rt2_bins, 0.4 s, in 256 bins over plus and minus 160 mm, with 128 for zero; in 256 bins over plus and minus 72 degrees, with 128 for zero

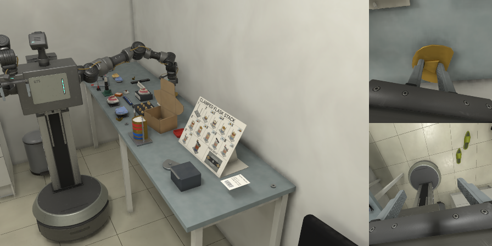R 342 -179 350, 0 0 -100, 0 -100 0, 110. L 12 861 51, 0 0 -100, -95 30 0, 29. Base. Camera 2198 -123 1039, -79 39 -46, 45 89 -1

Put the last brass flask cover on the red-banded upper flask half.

0 128 128 128 128 128 128 0 128 127 206 128 128 128 224 128 128 128
